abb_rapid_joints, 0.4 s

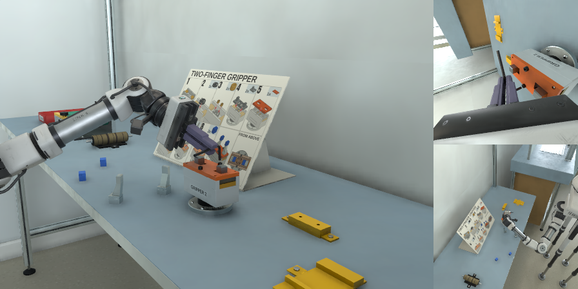R joints -81 65 69 104 -121 -75 142, 720 90 935, 30 -85 -43, -15 40 -90, 4. Torso joints 550. Base. Camera 262 -594 1141, 55 80 -24, 82 -57 0
MoveAbsJ [-81.4,65.3,68.8,103.8,-121.2,-74.8,142.0], vmax, fine, tool0;
g_MoveTo 4.4;
Set_torso [549.8];
Set_base [0.0,0.0,0.0];

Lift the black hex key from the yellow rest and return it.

MoveAbsJ [-90.9,64.4,71.2,117.8,-114.4,-65.3,128.3], vmax, fine, tool0;
g_MoveTo 0.0;
Set_torso [548.7];
Set_base [0.0,-0.1,0.0];
